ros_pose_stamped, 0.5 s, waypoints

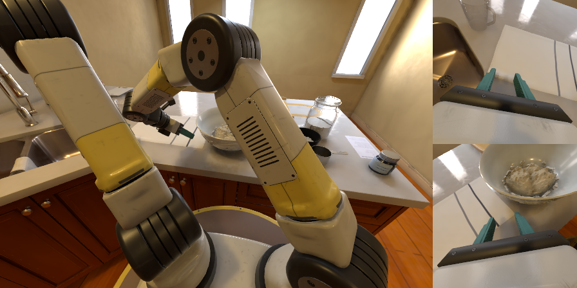R 528 276 106, 62 -31 -72, -45 -89 0, 52. L 545 620 96, 69 4 -72, 6 -100 0, 49. Camera -51 21 502, 79 16 -59, 20 -98 0
right_pose: {position: {x: 0.5279, y: 0.2763, z: 0.1056}, orientation: {x: 0.903, y: -0.213, z: 0.364, w: 0.088}}
right_gripper: {position: 0.0520}
left_pose: {position: {x: 0.5455, y: 0.6200, z: 0.0962}, orientation: {x: -0.927, y: -0.030, z: -0.374, w: 0.011}}
left_gripper: {position: 0.0489}

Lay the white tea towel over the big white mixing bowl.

right_pose: {position: {x: 0.5482, y: 0.2745, z: 0.0616}, orientation: {x: 0.893, y: -0.224, z: 0.378, w: 0.096}}
right_gripper: {position: 0.0490}
left_pose: {position: {x: 0.5460, y: 0.6393, z: 0.0601}, orientation: {x: -0.920, y: -0.032, z: -0.390, w: 0.013}}
left_gripper: {position: 0.0490}
